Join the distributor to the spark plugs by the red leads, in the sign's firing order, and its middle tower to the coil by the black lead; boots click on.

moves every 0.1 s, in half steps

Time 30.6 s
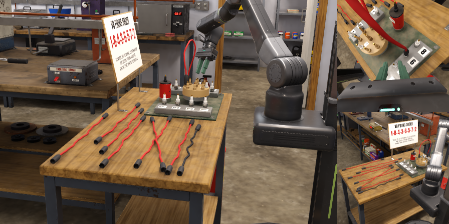C517 R541610771470585457440518578029e580506722

R529474384511530464500
R518474379510520467500
R509480378508512471500
R505484373508508471500
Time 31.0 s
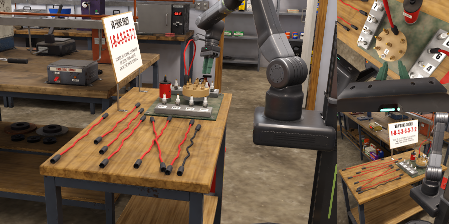C517 R546605745485594469460523589029e583489699

R500492374508506471500
R495500376510502472500
R490510378513498471500
R486520381518492469500
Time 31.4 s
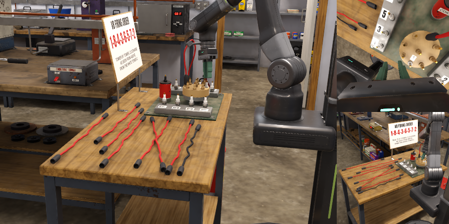C517 R545605718506597477467523592029e582483680

R482528385522482468500
R478532390527470468500
R475532397531456470500
R471530407534444471500
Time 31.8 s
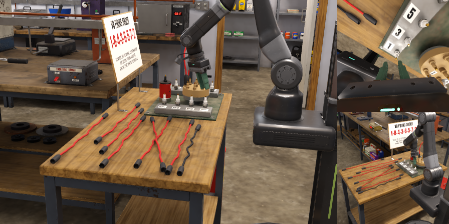C517 R540612695532595503452514586029e571484664

R467528416536438477500
R464526421537436481500
R463524421535434485500
R461524420533434488500
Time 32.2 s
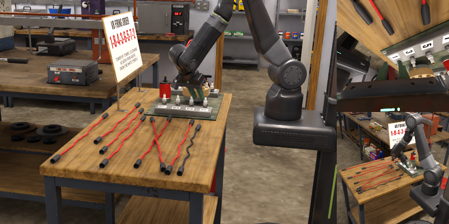C517 R532618676534582546417503556029e558491643

R463530425529438493500
R471538437521448496500
R485544465512468498500
R495544491504486500500
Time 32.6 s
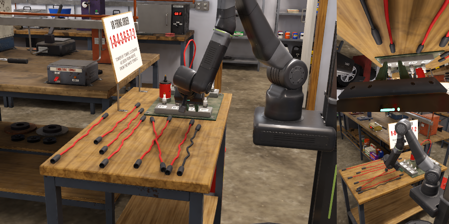C517 R525626663515571569402500522029e551500625

R500526504
R503508503
hold
hold
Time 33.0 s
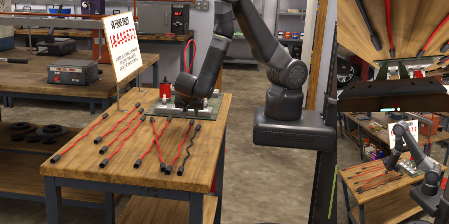C517 R525629663514570570402500520029e549503624

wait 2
R501498503500498500500
R502498505
hold
R501500503
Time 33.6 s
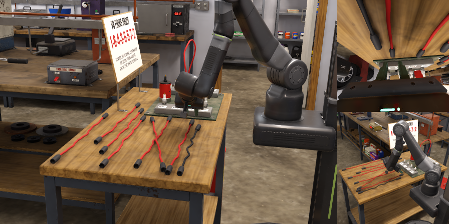C517 R525629664514570570402500519029e549503624

hold
hold
R503520512500502500500
R506540520
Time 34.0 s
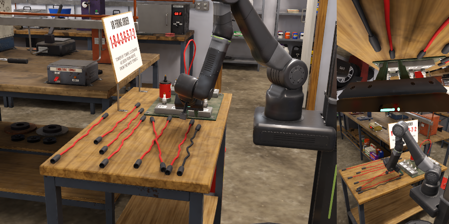C517 R525633665515570570402500520029e547504624

R505548518500502500500
R503542508
R503524503
R502508501
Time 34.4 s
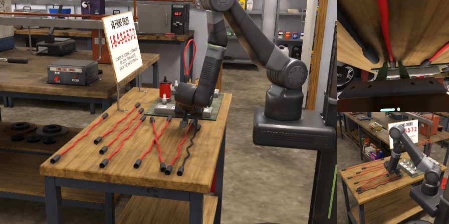C517 R525640667515570570402500521029e540511623

hold
R502498501
R502498501500500500472
hold
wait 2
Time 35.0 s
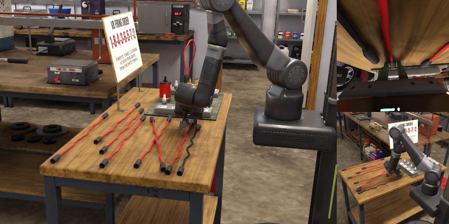C517 R525640667515570570402500521023e540511623

hold
hold
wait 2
R503474503499502502500
R503450508497508503500
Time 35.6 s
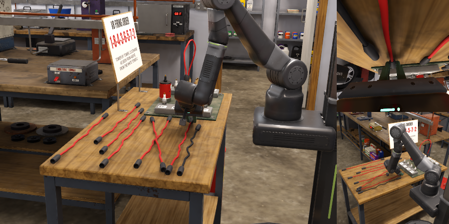C517 R525636667515571569402500522017e542509624

R508446517491518505500
R514454528484528506500
R519460541476542511500
R520466550469554517500
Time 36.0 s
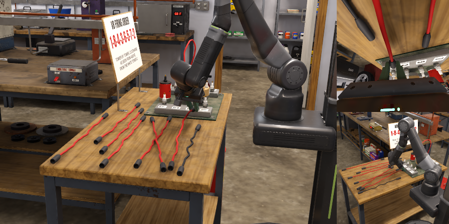C517 R528627674526581552412498547017e551498636

R519472552466558522500
R517474551467558527500
R513472551467558531500
R507470553468556534500
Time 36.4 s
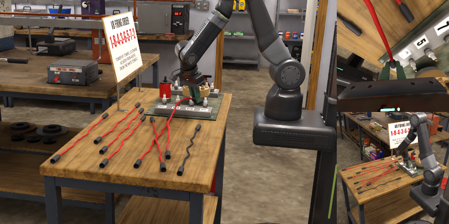C517 R531622684524595521437499577017e562488655

R503468558472556540500
R502464566475554543500
R504456576479548550500
R506450586481544555500
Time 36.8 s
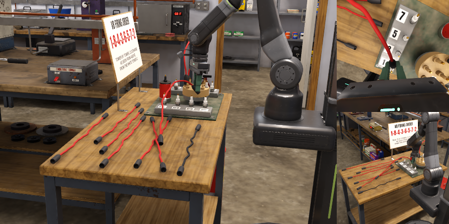C517 R531612701489599495476502597017e579481667

R506444596486536557500
R502442606494526559500
R500450611499520552500
R502462616502518545500
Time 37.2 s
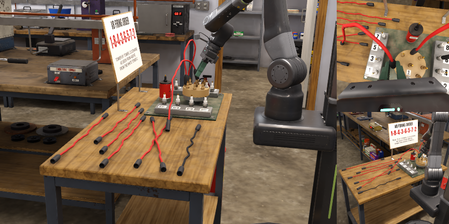C517 R532601725449586496495501600017e593478675

R501480614501516538500
R498494604500514530500
R492506579502512520500
R484514552501508513500
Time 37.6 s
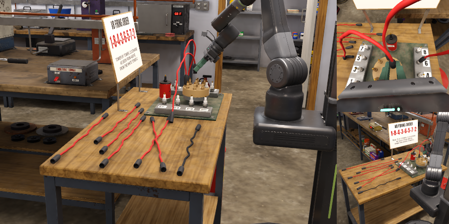C517 R531600744434575502504500600017e593482689

R474522526501504507500
R471524511501502503500
R480516502
hold
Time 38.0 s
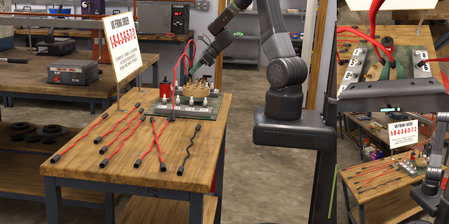C517 R526605749432573504506500600017e589486695

hold
hold
hold
R502498496
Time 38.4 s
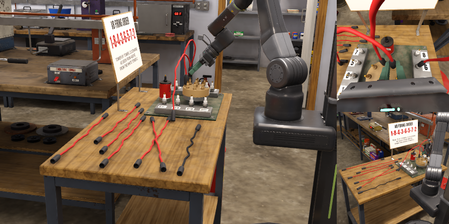C517 R526605748432573504506500600017e589486695

R501498494499500502500
hold
hold
hold
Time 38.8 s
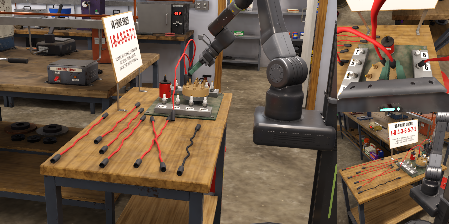C517 R526605748431572504506501600017e589486695

hold
hold
R502512496501500503500
R502524496500500504500
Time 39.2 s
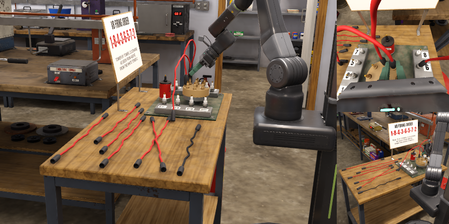C517 R526607748430572504506500600017e589486696

R501530498
R501530498
R501528498
R502528496
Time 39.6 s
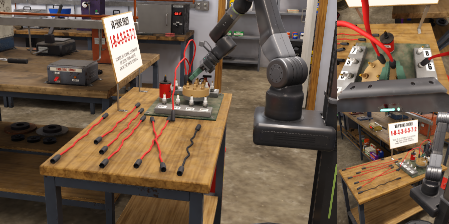C517 R526612748429570504506500600017e587489702

R502524496
hold
hold
R502504496
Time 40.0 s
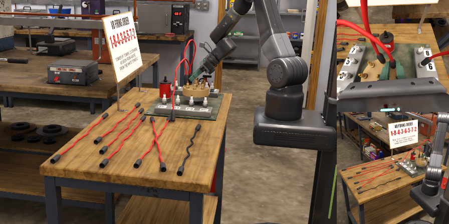C517 R526613748428570504506500600017e587490703

R502496496
R502494496
hold
hold
R502494496500500500512
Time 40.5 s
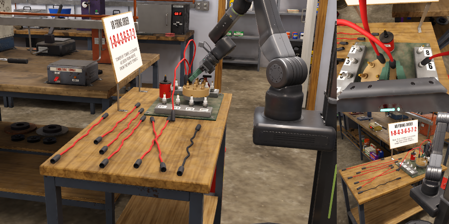C517 R526613748430571504506501600017e587490702

hold
hold
hold
hold
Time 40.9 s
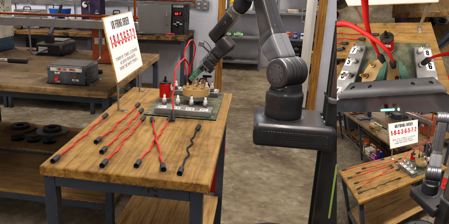C517 R526612748430571504506500600029e587489701

hold
hold
hold
hold
R519476495497502501500
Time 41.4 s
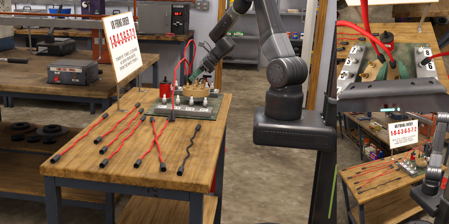C517 R526612748430571504506501600029e587489701

R538450493494508499500
R548432484482524497500
R544426473469538495500
R533432464462548492500
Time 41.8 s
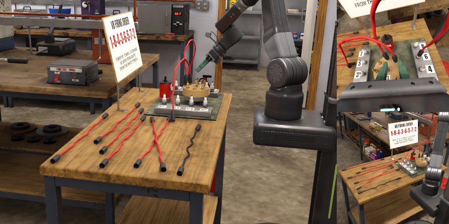C517 R535599745432573506523514596029e596481688

R519444456458550491500
R506462446458548486500
R497480436458544482500
R488502423461538474500
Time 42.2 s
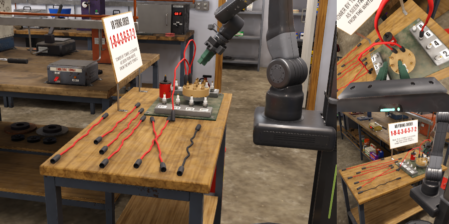C517 R537590733442581505557537574029e602476672

R479520412464530467500
R472534405470526459500
R467542401479524454500
R462546401491524455500
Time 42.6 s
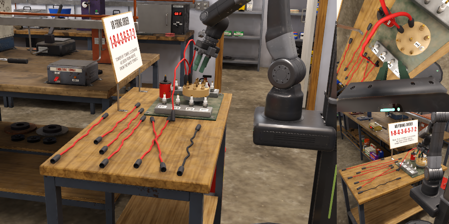C517 R532597713469595495580529552029e596477667

R457546403503526458500
R449542406511530465500
R440540407517534477500
R436540407520536489500
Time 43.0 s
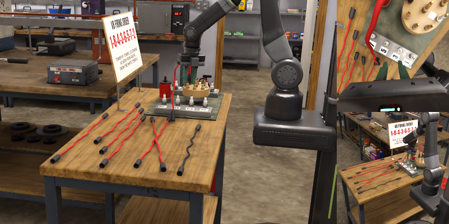C517 R520607692495600506594503533029e580480661

R436542407520534500500
R443548414515530505500
R454554430511526509500
R471556461505518509500
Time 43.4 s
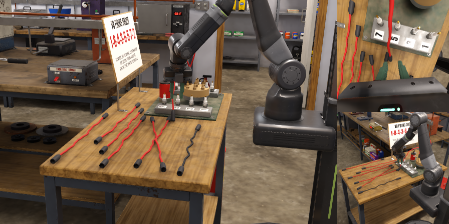C517 R508617674497598520599500511029e564487650

R490550489502508505500
R499530502
hold
R504500502
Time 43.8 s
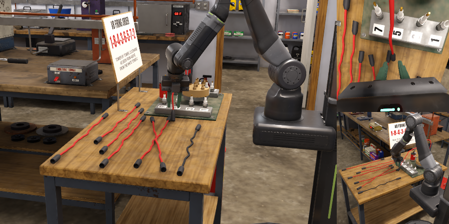C517 R506625672496598522600502508029e558491649

hold
hold
hold
R501498503
R502498505
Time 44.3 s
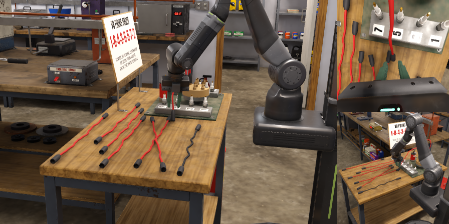C517 R506625672496598521600503508029e558491649

hold
hold
hold
R500522504
R500546509500502500500
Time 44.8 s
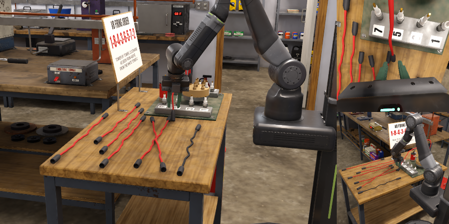C517 R506626673496598521600503508029e556492649

R502556512
R500548511
R501528507
hold
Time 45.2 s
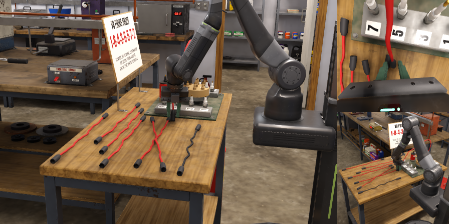C517 R506637675496598521600502507029e548498650

hold
hold
R500498500502500501472
hold
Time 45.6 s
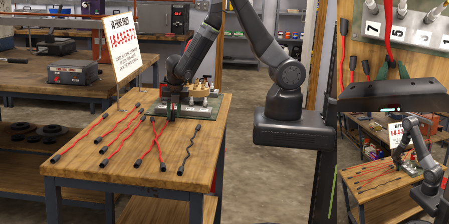C517 R506637675496597522600503507029e548498650

hold
hold
hold
hold
R504468502
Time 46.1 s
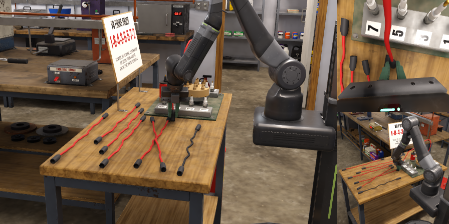C517 R506636675496597522600503507017e548498650

R504438506503502499500
R509428524511508494500
R513432545524514489500
R518432575544522489500
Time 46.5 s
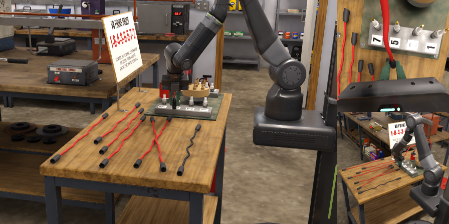C517 R507623681501595531600498501017e557491651

R521432598560526491500
R517440597560520498500
R513456582551510503500
R509488560533504504500
